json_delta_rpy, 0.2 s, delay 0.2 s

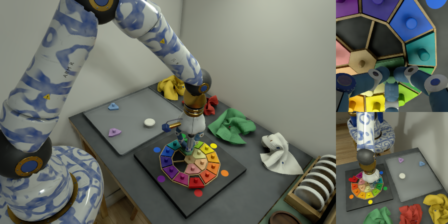R 450 -200 46, 0 -1 -100, 86 51 0, 7, tips 0 -12 146, 9 6 147, -11 6 146. Base. Camera -47 -406 611, 67 40 -62, 55 -83 6

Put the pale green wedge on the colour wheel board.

{"arm": {"position": {"x": -0.2, "y": 0.1, "z": -2.0}, "grip": 0.00, "index": {"index_x": -0.2, "index_y": -0.9, "index_z": -0.4}}}
